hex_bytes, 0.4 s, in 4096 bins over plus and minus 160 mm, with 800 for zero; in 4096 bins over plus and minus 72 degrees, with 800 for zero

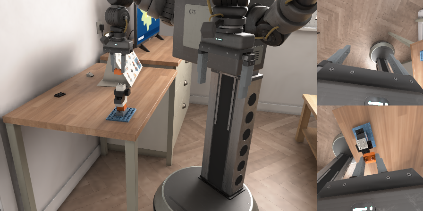R -158 324 1120, -1 100 1, -97 -1 25, 30. L 148 208 609, 0 100 0, -62 0 78, 110. Base. Camera 516, 1 40 92, 100 -2 0

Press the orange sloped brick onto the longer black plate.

7F877B91A7FD8017BEFDD800800800800800800000800800800
